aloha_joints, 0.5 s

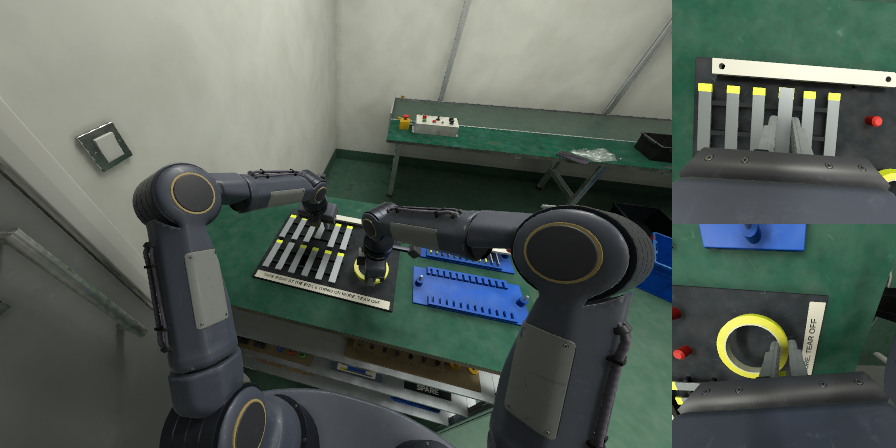R joints -26 44 9 91 -27 58 132, 450 18 47, 0 1 -100, -99 -12 -1, 12. L joints 7 40 16 84 -44 45 26, 612 204 56, 34 -2 -94, -4 -100 0, 19. Torso joints 499. Base. Camera 53 21 636, 69 17 -70, 24 -97 0
[0.126, 0.695, 0.287, 1.467, -0.768, 0.792, 0.456, 0.17, -0.448, 0.773, 0.153, 1.595, -0.470, 1.018, 2.312, 0.11, 0.499, 0.000, 0.000, 0.000]

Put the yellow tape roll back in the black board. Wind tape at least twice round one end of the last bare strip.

[0.129, 0.745, 0.250, 1.478, -0.794, 0.727, 0.488, 0.31, -0.452, 0.816, 0.132, 1.605, -0.488, 0.973, 2.331, 0.28, 0.499, 0.000, 0.000, 0.000]
